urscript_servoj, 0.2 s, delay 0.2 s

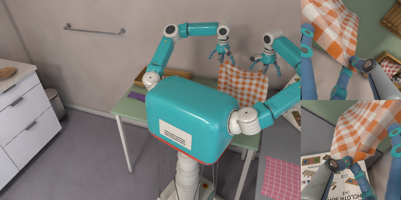R joints 105 58 -65 93 107 -103 59, 466 -193 368, 12 1 -99, 99 6 12, 0, tips 0 -5 124, 75 0 122, 0 6 122, -75 0 122. L joints 121 40 -81 85 116 -94 75, 446 56 373, 13 1 -99, -99 -7 -13, 0, tips 0 5 125, 75 0 122, 0 -5 128, -76 0 122. Torso joints 424. Base. Camera -737 -464 1095, 56 55 -62, 65 -76 -9
servoj([1.8337, 1.0057, -1.1368, 1.6313, 1.8626, -1.8043, 1.0233]) # right
rq_move(255) # right
set_thumb([0.000, -0.005, 0.124]) # right
set_index([0.075, 0.000, 0.122]) # right
set_middle([0.000, 0.006, 0.122]) # right
set_ring([-0.075, 0.000, 0.122]) # right
servoj([2.1157, 0.6969, -1.4055, 1.4756, 2.0210, -1.6352, 1.3017]) # left
rq_move(255) # left
set_thumb([0.000, 0.005, 0.125]) # left
set_index([0.075, 0.000, 0.122]) # left
set_middle([0.000, -0.005, 0.128]) # left
set_ring([-0.076, 0.000, 0.122]) # left
set_torso([0.424])
set_base([0.000, 0.000, 0.0000])

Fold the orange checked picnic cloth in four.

servoj([1.8240, 0.8933, -1.1596, 1.4787, 1.8019, -1.7901, 0.8986]) # right
set_thumb([0.000, 0.028, 0.093]) # right
set_index([0.076, 0.000, 0.121]) # right
set_middle([0.000, -0.034, 0.078]) # right
set_ring([-0.076, 0.000, 0.122]) # right
servoj([2.0852, 0.7258, -1.4226, 1.4593, 2.0004, -1.6280, 1.3087]) # left
set_thumb([0.000, -0.030, 0.091]) # left
set_middle([0.000, 0.048, 0.070]) # left
